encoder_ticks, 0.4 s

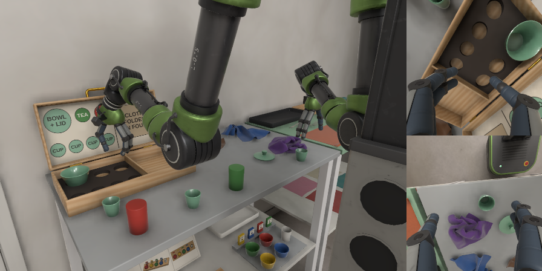R joints 33 -16 131 -32 -90 -130, 299 -431 973, 0 0 -100, 0 100 0, 126, tips 0 -75 146, 12 74 147, -12 74 147. L joints -1 14 98 -21 -78 -149, 602 249 978, 1 0 -100, 85 53 1, 57, tips 0 37 145, 12 -38 147, -12 -37 147. Torso joints 718. Base. Camera -204 505 1290, 75 -58 -32, -62 -79 -1
2423,1862,3536,1679,1025,567,126,0,-75,146,12,74,147,-12,74,147,2034,2209,3167,1807,1164,354,57,0,37,145,12,-38,147,-12,-37,147,718,0,0,2048

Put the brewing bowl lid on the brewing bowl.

2423,1863,3535,1679,1025,567,126,0,-75,146,12,74,147,-12,74,147,1908,2162,3228,1788,1135,383,47,0,33,145,12,-33,147,-12,-32,146,718,0,0,2048
